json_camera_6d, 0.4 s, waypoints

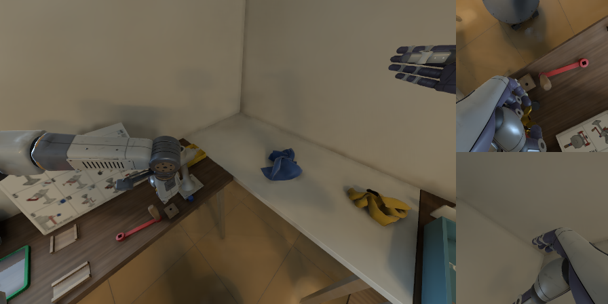R 356 -194 305, -79 -38 48, 62 -47 63, 96, tips 15 -12 123, 21 106 124, 4 106 125, -13 107 122, -28 104 102. L -256 121 529, -69 7 72, -37 -89 -27, 22, tips 17 -21 107, 17 -71 108, 6 -45 65, -10 -42 58, -22 -41 52. Head -2 40. Camera 620, 0 -77 -64
{"right": {"position": [0.356, -0.194, 0.305], "rotation": [0.012, -0.795, -0.607, 0.617, -0.472, 0.630], "gripper": 0.096, "thumb": [0.015, -0.012, 0.123], "index": [0.021, 0.106, 0.124], "middle": [0.004, 0.106, 0.125], "ring": [-0.013, 0.107, 0.122], "little": [-0.028, 0.104, 0.102]}, "left": {"position": [-0.256, 0.121, 0.529], "rotation": [-0.620, 0.451, -0.642, -0.372, -0.889, -0.266], "gripper": 0.022, "thumb": [0.017, -0.021, 0.107], "index": [0.017, -0.071, 0.108], "middle": [0.006, -0.045, 0.065], "ring": [-0.010, -0.042, 0.058], "little": [-0.022, -0.041, 0.052]}, "head": [-0.027, 0.699]}

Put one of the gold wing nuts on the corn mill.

{"right": {"position": [0.356, -0.194, 0.305], "rotation": [0.012, -0.795, -0.607, 0.619, -0.471, 0.629], "gripper": 0.096, "thumb": [0.015, -0.012, 0.123], "index": [0.021, 0.106, 0.124], "middle": [0.004, 0.106, 0.125], "ring": [-0.013, 0.107, 0.122], "little": [-0.028, 0.104, 0.102]}, "left": {"position": [-0.254, 0.120, 0.531], "rotation": [-0.620, 0.451, -0.642, -0.372, -0.890, -0.265], "gripper": 0.006, "thumb": [0.017, -0.025, 0.106], "index": [0.017, -0.065, 0.107], "middle": [0.006, -0.045, 0.065], "ring": [-0.011, -0.042, 0.057], "little": [-0.021, -0.040, 0.053]}, "head": [-0.027, 0.699]}
